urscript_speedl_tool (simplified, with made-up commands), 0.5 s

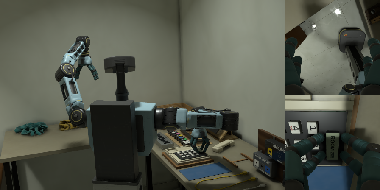R 288 781 1915, 1 100 1, 95 -1 32, 26, tips 19 -21 130, 19 21 131, -19 21 131, -19 -21 131. L -369 366 2154, 0 100 0, 98 0 -22, 112, tips 19 66 131, 19 -66 131, -19 -66 131, -19 66 131. Base. Camera 836, -1 22 97, 100 6 0

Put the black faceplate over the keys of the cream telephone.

right: speedl(in_tool([0.000, -0.002, -0.029, 0.00, 0.00, -0.05]), a=5)
right: rq_move(172)
right: set_thumb([0.000, -0.015, 0.002])
right: set_index([0.000, 0.012, 0.000])
right: set_middle([0.000, 0.013, 0.000])
right: set_ring([0.000, -0.014, 0.000])
left: speedl(in_tool([0.000, 0.000, 0.000, 0.00, 0.00, 0.00]), a=5)
left: rq_move(0)
left: set_thumb([0.000, 0.000, 0.000])
left: set_index([0.000, 0.000, 0.000])
left: set_middle([0.000, 0.000, 0.000])
left: set_ring([0.000, 0.000, 0.000])
set_base([0.000, 0.000, 0.000])
